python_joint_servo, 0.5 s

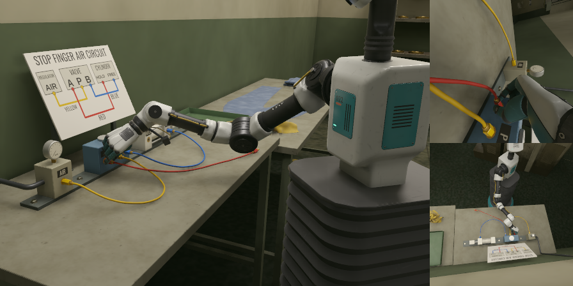R joints 35 36 74 48 -60 -77, 630 -504 61, 49 -44 -75, 64 76 -2, 3, tips 18 34 124, 17 59 125, 7 45 62, -11 43 56, -22 41 51. Torso joints 332. Base. Camera 659 825 557, -27 -91 -31, -96 28 3
arm.servo_j([0.618, 0.629, 1.288, 0.836, -1.041, -1.337])
arm.gripper.move(0.003)
arm.move_thumb(0.018, 0.034, 0.124)
arm.move_index(0.017, 0.059, 0.125)
arm.move_middle(0.007, 0.045, 0.062)
arm.move_ring(-0.011, 0.043, 0.056)
arm.move_little(-0.022, 0.041, 0.051)
torso.move(0.332)
base.move(0.000, 0.000, 0.000)

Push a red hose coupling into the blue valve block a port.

arm.servo_j([0.618, 0.629, 1.289, 0.832, -1.041, -1.334])
arm.gripper.move(0.014)
arm.move_thumb(0.016, 0.027, 0.124)
arm.move_index(0.015, 0.068, 0.125)
arm.move_middle(0.006, 0.044, 0.070)
arm.move_ring(-0.011, 0.041, 0.062)
arm.move_little(-0.022, 0.040, 0.056)
